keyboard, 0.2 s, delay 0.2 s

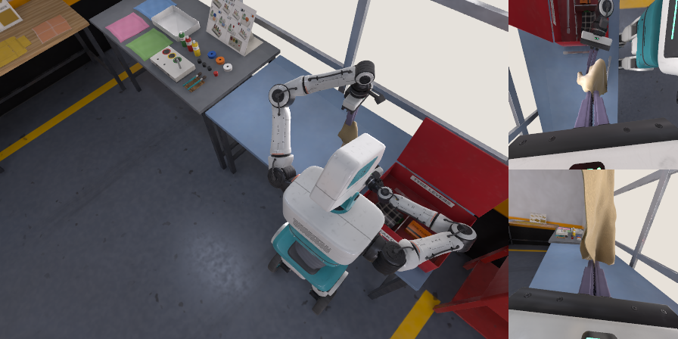R 348 1262 760, -44 14 89, 90 0 44, 2. L 309 1012 770, 0 100 0, -65 0 -76, 5. Base. Camera 1489, -7 87 48, 100 8 0

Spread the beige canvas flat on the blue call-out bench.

R> x1 L> x5
